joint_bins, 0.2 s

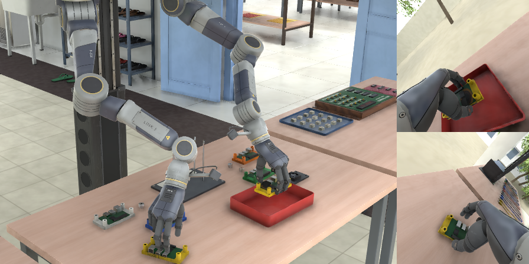R joints 26 55 -91 42 26 -71 108, 594 -322 849, 0 0 -100, 32 -95 0, 63, tips 15 8 125, 24 85 125, 6 86 125, -10 40 66, -21 39 60. L joints 14 59 -99 53 30 -45 69, 623 67 876, 0 0 -100, -100 -1 0, 50, tips 15 -13 124, 24 -78 125, 6 -78 125, -10 -42 56, -22 -42 51. Torso joints 733. Base. Camera 1567 -1257 1686, -64 68 -37, 72 69 1

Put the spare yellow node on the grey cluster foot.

120 124 130 113 127 138 128 168 128 128 128 128 128 128 128 128 128 128 128 128 128 128 128 120 119 130 112 121 139 132 94 128 128 128 128 128 128 128 128 128 128 128 128 128 128 128 128 128 128 128
